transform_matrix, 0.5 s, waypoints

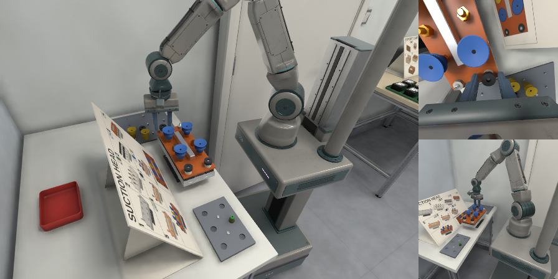R 480 -108 111, 0 0 -100, 99 -10 0, 35. Base. Camera 586 590 621, -30 -72 -63, -94 33 7
matrix: 0.102 0.995 -0.002 0.480 0.995 -0.102 -0.003 -0.108 -0.003 -0.002 -1.000 0.111; gripper: 0.035
base: 0.000 0.000 0.000

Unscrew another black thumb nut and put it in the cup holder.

matrix: 0.957 0.291 -0.002 0.480 0.291 -0.957 0.000 -0.109 -0.002 -0.001 -1.000 0.111
